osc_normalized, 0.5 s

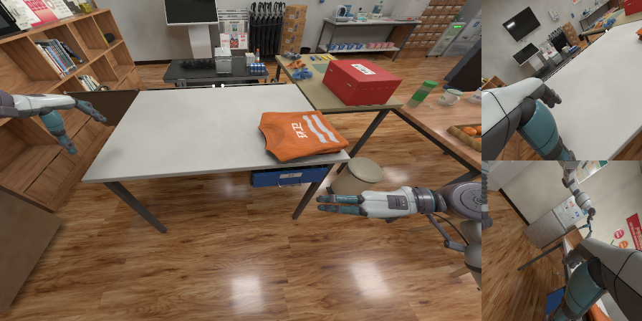R 421 -344 865, 43 32 -84, 1 93 36, 119, tips 21 -14 152, 30 127 154, 6 130 154. L 692 457 1012, 13 -3 -99, -97 21 -13, 119, tips 21 14 152, 30 -128 154, 6 -130 155. Base. Head -6 49. Camera 226 -8 1348, 66 -6 -75, -10 -100 0

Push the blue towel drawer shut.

done
